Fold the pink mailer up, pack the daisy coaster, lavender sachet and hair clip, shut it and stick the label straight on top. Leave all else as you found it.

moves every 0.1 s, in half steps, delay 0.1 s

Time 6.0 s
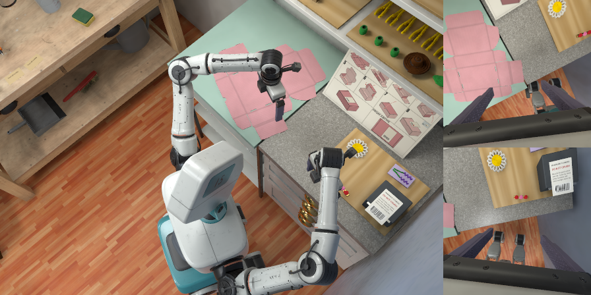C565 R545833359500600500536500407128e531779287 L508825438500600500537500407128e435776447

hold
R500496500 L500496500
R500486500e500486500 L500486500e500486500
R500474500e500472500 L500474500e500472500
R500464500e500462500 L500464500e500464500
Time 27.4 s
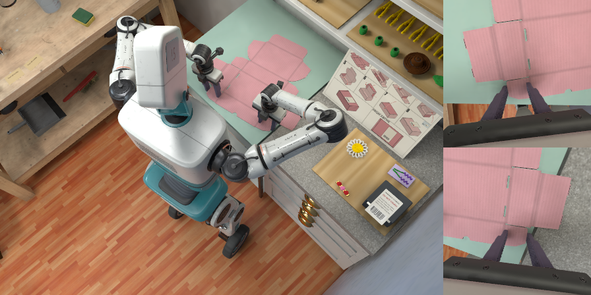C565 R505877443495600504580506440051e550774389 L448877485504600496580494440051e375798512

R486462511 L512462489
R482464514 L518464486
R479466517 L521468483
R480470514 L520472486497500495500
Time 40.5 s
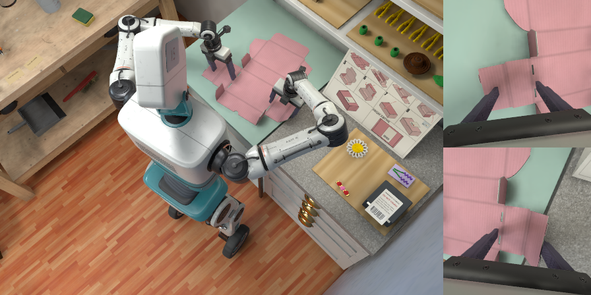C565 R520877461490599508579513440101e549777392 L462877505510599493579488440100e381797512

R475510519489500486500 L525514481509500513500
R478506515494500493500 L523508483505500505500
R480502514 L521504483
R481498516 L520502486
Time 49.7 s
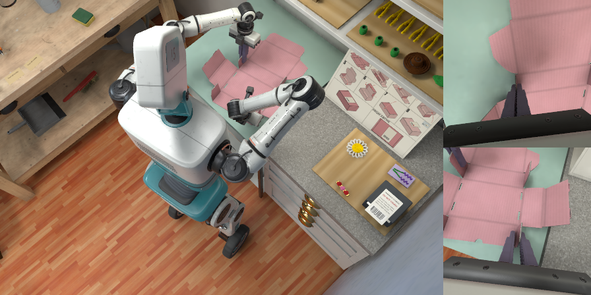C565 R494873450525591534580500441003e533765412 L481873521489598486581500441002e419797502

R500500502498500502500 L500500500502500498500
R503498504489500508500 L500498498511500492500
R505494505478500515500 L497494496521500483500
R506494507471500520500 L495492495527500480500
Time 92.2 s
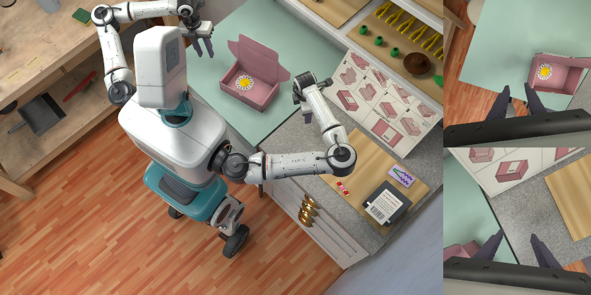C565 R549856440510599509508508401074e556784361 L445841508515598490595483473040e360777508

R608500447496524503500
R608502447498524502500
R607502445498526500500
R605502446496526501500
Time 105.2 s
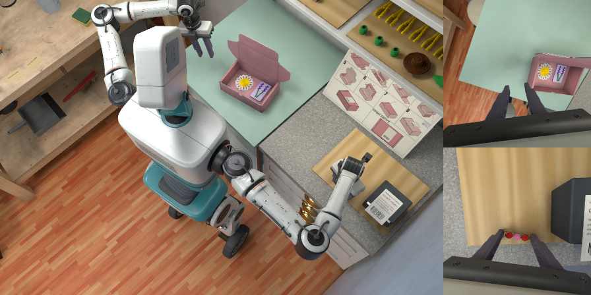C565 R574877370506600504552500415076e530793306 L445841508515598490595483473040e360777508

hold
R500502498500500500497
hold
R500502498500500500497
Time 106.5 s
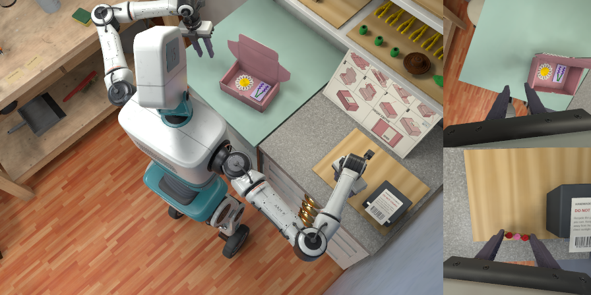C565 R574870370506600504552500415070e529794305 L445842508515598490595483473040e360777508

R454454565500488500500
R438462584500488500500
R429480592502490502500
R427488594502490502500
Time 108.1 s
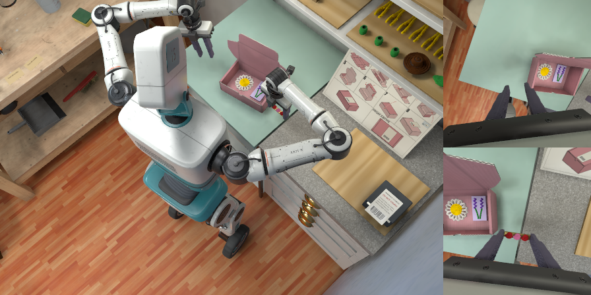C565 R512855452505600507571501429070e553784386 L445841508514598490595483473040e360777508

R430488596502492500500
R430490596502494502500
R430492598502492502500
R433496600502492500500
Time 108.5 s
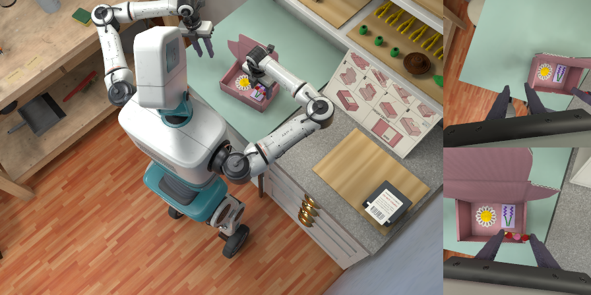C565 R496853473505600507575502434070e540783410 L445841508514598490595483473040e360777508

R436504599500490500500
R445526589498488500500
R458552572498488500500
R480574543500492500500
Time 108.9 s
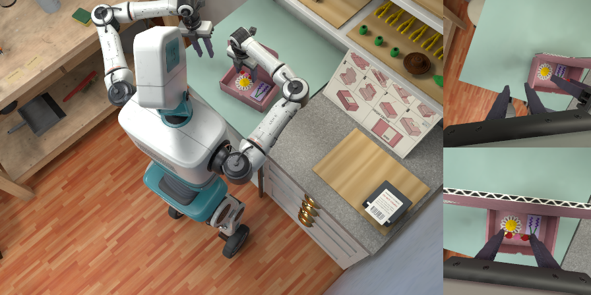C565 R483859493504600505580500440070e523787427 L445841508514598490595483473040e360777508

R499584516
R505572503
R504552501502500500509
R502528502
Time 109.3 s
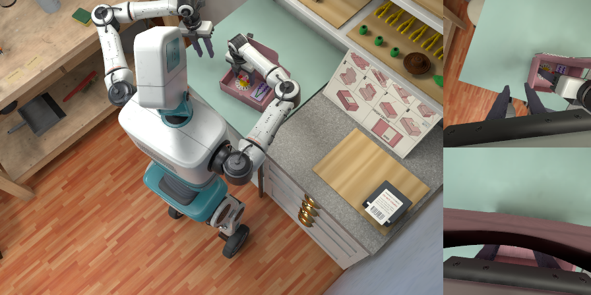C565 R483874495504600505581500441070e521795429 L445841508515598490595483473040e360777508

hold
R502500500
hold
hold
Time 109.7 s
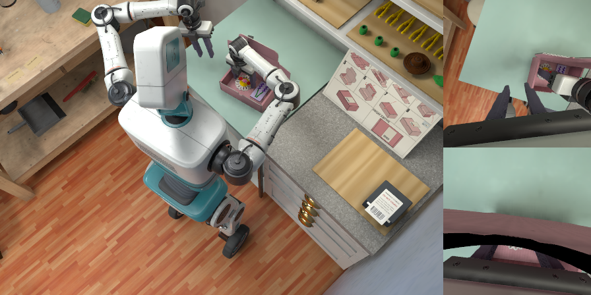C565 R483875495504600506581500441079e521796429 L445841508515598490595483473040e360777508

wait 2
R500460502 L506492507500484502500
R502418502500500500497 L513482514502470502500
R504402497504508499500 L515478515502466500500
R504406489506518499500 L513480514500464500500
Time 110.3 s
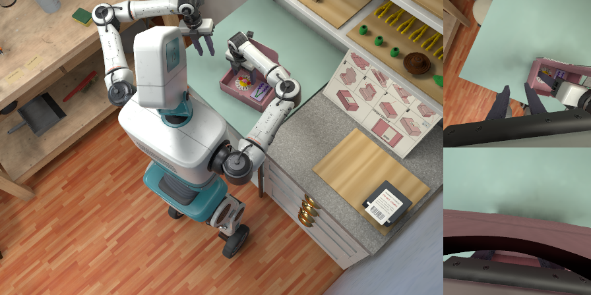C565 R484863495504600506580500440079e522788428 L447839510515599493598484488040e362776508

R514422467510536500500 L513480516502464500500
R526440439513550502500 L513478516502466500500
R543452422513552502497 L515478513502466500500e510480498
R554458415511552504500 L515480513502466500500e512478498
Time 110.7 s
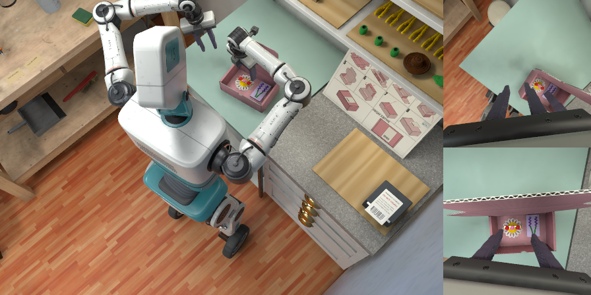C565 R488847485508599514559507419073e534779417 L450834513517599498598484515040e364772508

R566460421507550507497 L517482515502466500500
R578460431506550507500e554476413 L517484515502466500500
R587456445504552507497 L519484514502466500500
R591450465502556508500 L521486512502466500500
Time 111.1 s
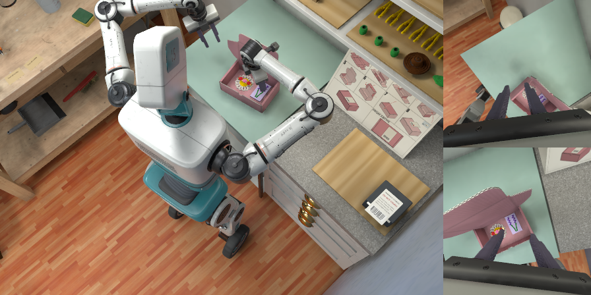C565 R504837469510598518523516404067e546774397 L454830516517599504590483540040e368769508

R585448495502558510497 L527490511502466500500
R574452524504558509500 L533494510502464500500
R557464548504560507497 L540498506502466500500
R536482558504560507500 L544502505504466499500
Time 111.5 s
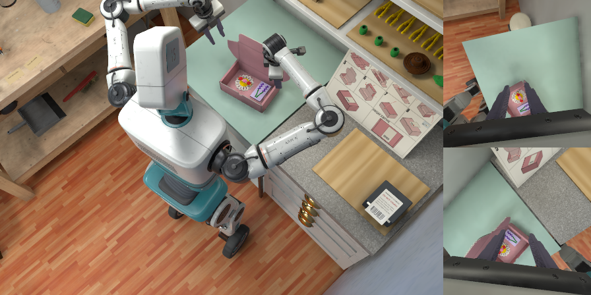C565 R521826470510598517478519404061e547772394 L460828518515598509576483563040e377766508

R519512551504554507497 L548506504504466501500
R508534537505544505500 L547508503504468501500
R502528518504526501497 L531506502502480500500
R499508506 L510500500e507492496
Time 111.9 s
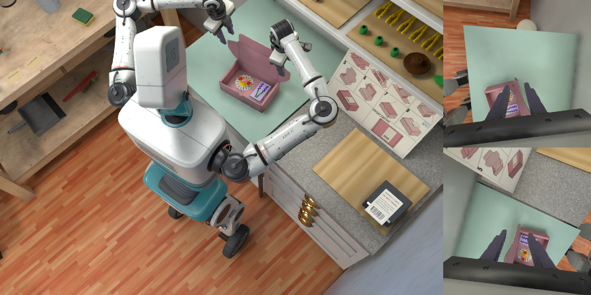C565 R525829479511598515443518420055e545773400 L470830519511598515559482579040e388764507

R498500500502500500497
hold
R502502500500500500497 L500502500
hold
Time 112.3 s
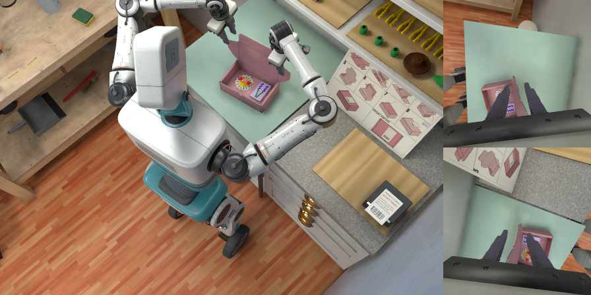C565 R525830480511598516442519421049e545773400 L471829519511598515558481579040e388763507

R498500500500500500497
hold
R500500500500500500497
R500512498495500503489 L498512498495500503495
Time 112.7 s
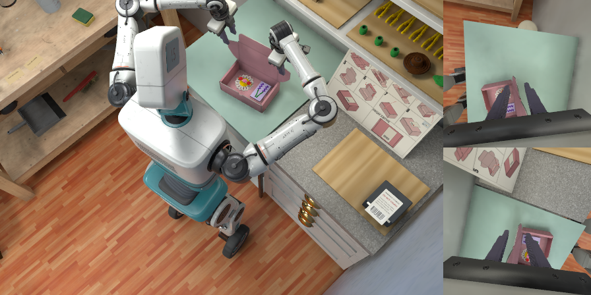C565 R525830480511598516442519421043e545773400 L471830519511598515558481579040e388763507

R495536497484498511500 L495536497486500511500
R496554499479498517492 L498554498480500514486
R501558506480500514500 L503558504480500514500
R503542505487500509474 L503542505488500511464
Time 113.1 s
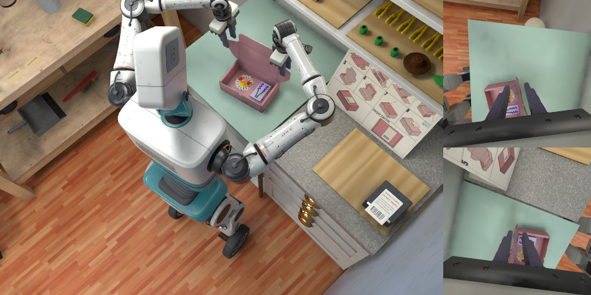C565 R524838479502600504441505419027e542779406 L470838519503600504559495581026e395769508

R500518502 L500518502495500503500
hold
hold
R500502500502512500500 L500502500502488498500
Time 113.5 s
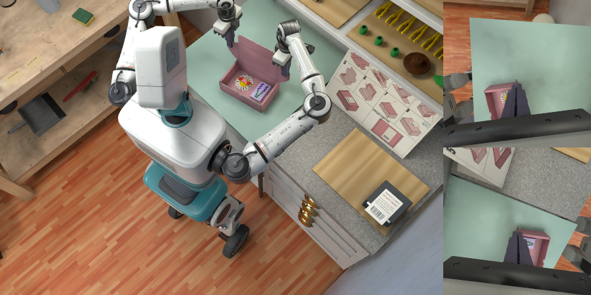C565 R524842480500600500441500419002e542780407 L470842519500600500559500581002e396771508

R498502498504534497500 L499502496504466497500
R495502497505548497500 L501502494505452495500
R494504499507552496500e506492489 L501504494505448493500
R492504500509552496500 L503504493504448491500
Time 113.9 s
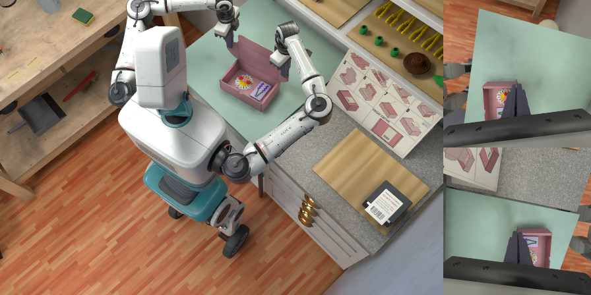C565 R524842479502600503422504438002e543779405 L470842518502600503535496593002e394769508

R490504500510552498500 L505504493506448491500
R490506502510552498500 L504506491506448489500e489482496
R490506502510552500500 L506506491504448489500e491484496
R488506502512552500500 L509506492504448489500
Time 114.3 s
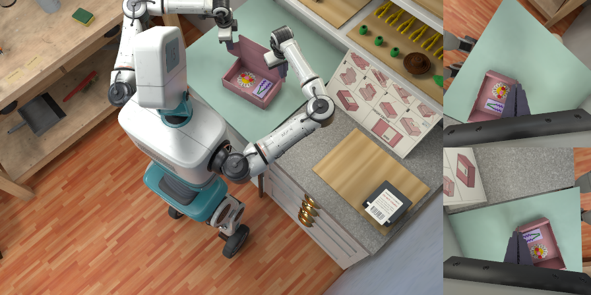C565 R521843479507599509404509473002e544778403 L470843516506599509496491600002e392766507

R487508507513552502500 L509508492503450487500
R487508509515550501500 L508508490505450485500
R487510509516550501500 L511508492505450485500
R487510509517550503500 L513508491503450483500
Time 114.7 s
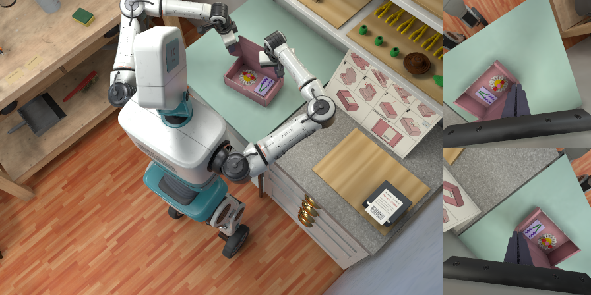C565 R519844480512598517401510513002e545778402 L472844514512598516457490590002e390765507

R488510511517548505500e498498502 L514508491503450483500
R488510513519548504500e498498502 L515510493504452481500
R488512511523546503500e500502500 L515512495505454476500
R490518510528538498500 L512516498513462473500
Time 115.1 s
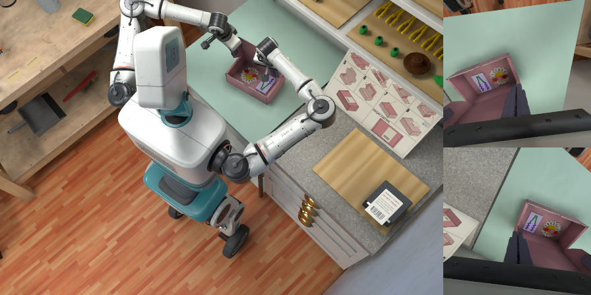C565 R516846483519595525413504550002e544777402 L475846512518595525426497567002e391763506

R496526509534524489500 L508524500525474470500
R501532504539512480500 L504530501535488470500
R502538498539500472500 L498534502540498474500
R501540494536494468500 L494538501542504477500e528534509
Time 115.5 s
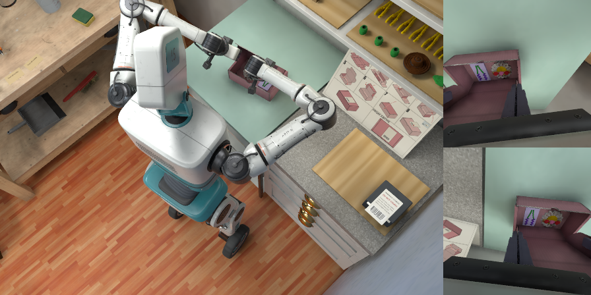C565 R516851484535581547422497562002e545782402 L477851512534581547417503556002e391766507

R500542490534494467500 L492538500545506479500e546548507
R498532490525494472500 L495528497534506485500
R500516492507494486500 L498512498516504497500
R502506498497496496500 L500502500503504504500
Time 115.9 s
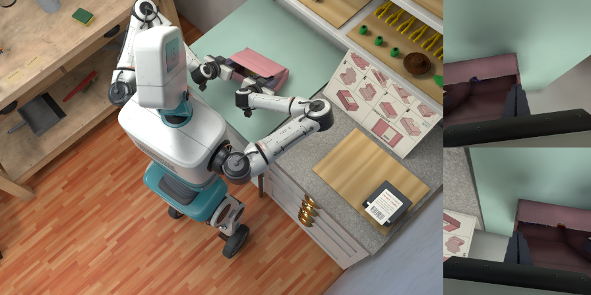C565 R515858482548558566418502558002e544789406 L475858511548558566420498560002e399774508

L502498502500502502500
hold
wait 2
R500500500500500500500
hold
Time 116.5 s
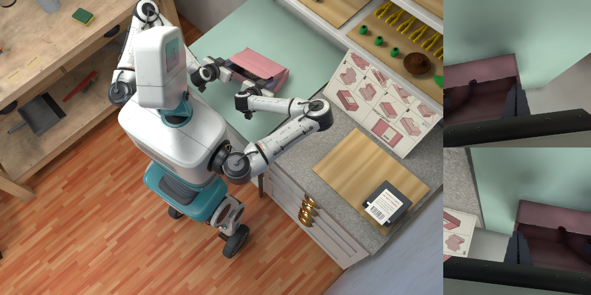C565 R515858482548558566418502558002e544789405 L475858511548558565421497561002e399774508

hold
hold
R500500500500498500514
hold
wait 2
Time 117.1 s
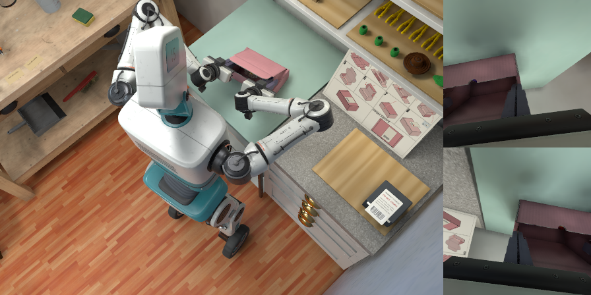C565 R515858482548558566418502558002e544789405 L475858511548558565421497561002e399774508

hold
hold
hold
R491498486498500498500
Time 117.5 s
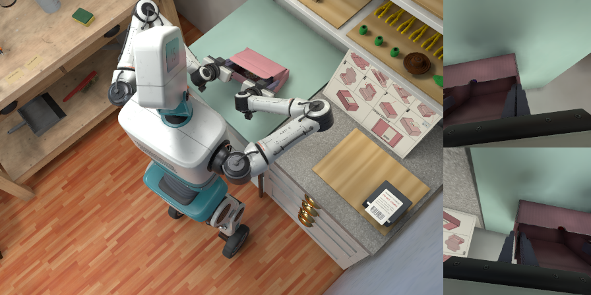C565 R515858482548558566418502557016e544789405 L475858511548559565421497561002e398774508

R479496468
R471492459
R473490459498500500496e499496504
R503478463494496509500e522474459
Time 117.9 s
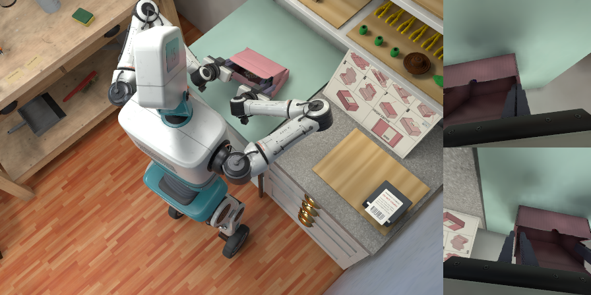C565 R510856474547559565418503557016e544789406 L475858511548559565421497561002e398774508

R538464468486492519491e552448395
R555448491479490529500e549434372
R552434524477488535495
R527440560474484540500
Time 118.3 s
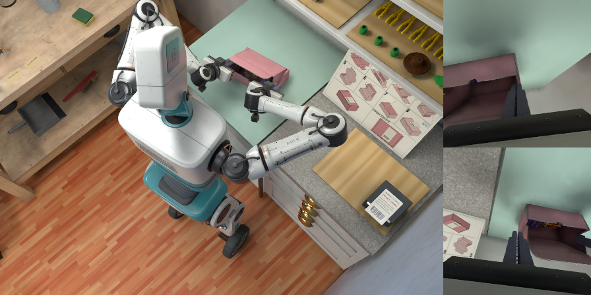C565 R520845472529575559414494551000e552777382 L475858511548559565421497561002e398774508

R499454586474482544500
R471476600476482544500
R453498601480484541500
R442514596481484537500
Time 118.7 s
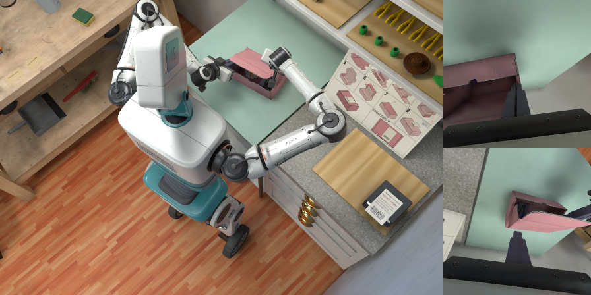C565 R515839494495589545413474543000e548775394 L475858511548559565421497561002e398774508

R441524590481484535500
R445536570482486534500
R454550546482486534500
R469554517488490523500
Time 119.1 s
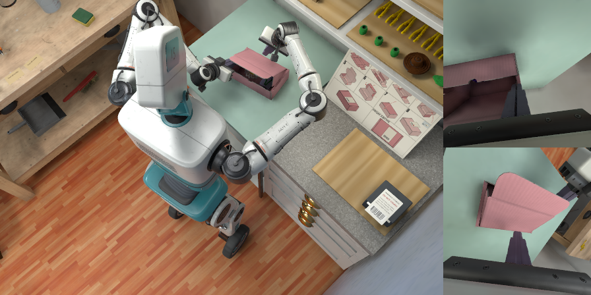C565 R504845510466589530419456538000e537786415 L475858511548559565421497561002e398774508

R483548497496496509500
R494532491
R498516492
R499506496
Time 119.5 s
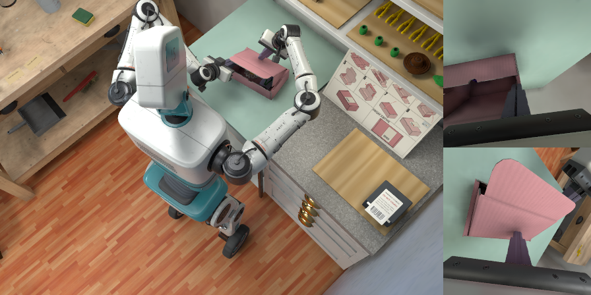C565 R501852509462588528420453537000e536791416 L475858511548559565421497561002e398774508

hold
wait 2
L500500500500500502514
hold
L500500500502500500500
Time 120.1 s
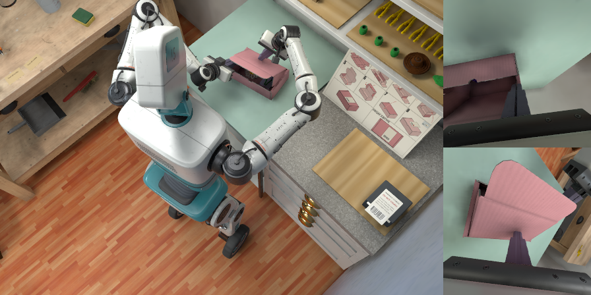C565 R501853509462588528420453537000e536791416 L475858511548559565421497561008e398774508

hold
hold
L489498488496500503500
L478494472491500508500
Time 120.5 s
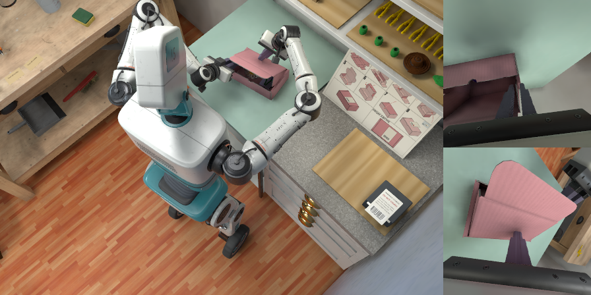C565 R501853509462588528420453537000e536791416 L474858510548560565421497561016e398774508

L472490463487500509500
L472490461486500509503e485474495
L469490478480500502500
L467488499469502490507
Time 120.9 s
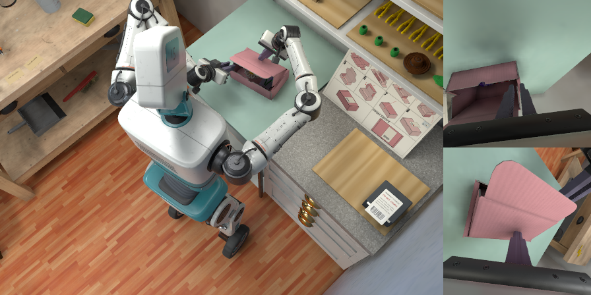C565 R501853509462588528420453537000e536791416 L468855503545569557421500562016e391769508

L473490508457502480500e335536509
L485490505448502474511e329552494
L493490506443504473500
L498488502441504473514e385534468
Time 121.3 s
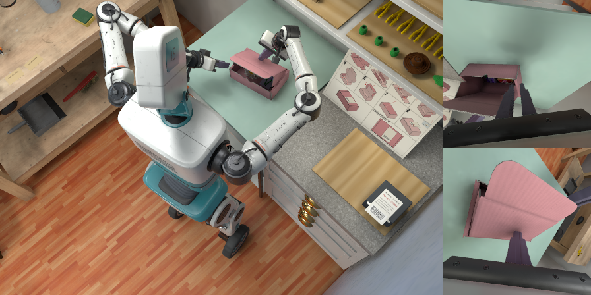C565 R501853509462588528420454537000e536791416 L464853504558576528426536556027e357776507

L502486500446504474500e417534472
L502486502450502477500e445534479
L503486504453502479500e460538484
L501486504455504481500e471542488
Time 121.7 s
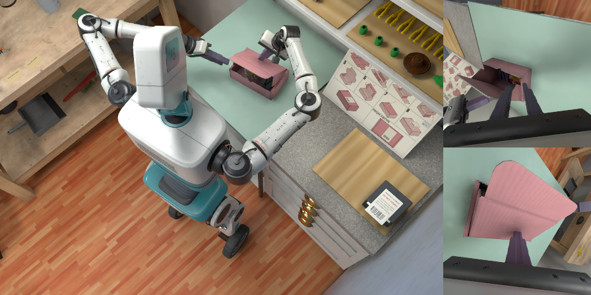C565 R501853509462588528420453537000e536791416 L464850505572570497436567536030e343784502

L500484502456504483500e480546492
Re502502500 L500482502453504481500e491550494
L501478504447506480500e500550498
L499474506441508479500e516542507
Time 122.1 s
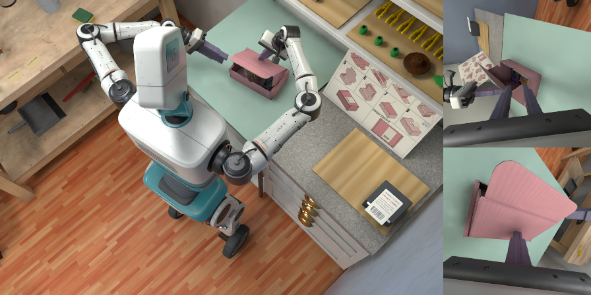C565 R501853509462588528420454537000e536791416 L464846506580554472447584509030e341795501

L501472504438510478500e527536513
L503470504438510478500
L505472505438510478500
L512478498445510481500
